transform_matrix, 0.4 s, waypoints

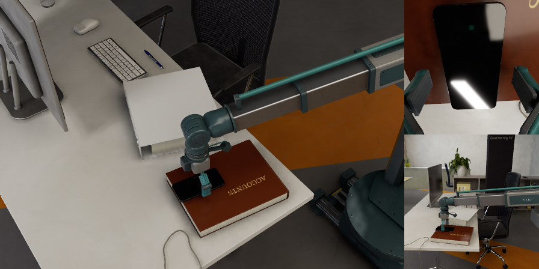R 798 -266 796, 0 0 -100, 18 98 0, 96. Base. Camera 1345 568 2112, -38 -55 -74, -81 59 -3
matrix: -0.984 0.181 0.000 0.798 0.181 0.984 0.001 -0.266 0.001 0.001 -1.000 0.796; gripper: 0.096
base: 0.000 0.000 0.000

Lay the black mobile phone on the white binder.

matrix: -0.984 0.180 0.001 0.799 0.180 0.984 0.001 -0.266 -0.001 0.001 -1.000 0.784
base: 0.000 0.001 0.000
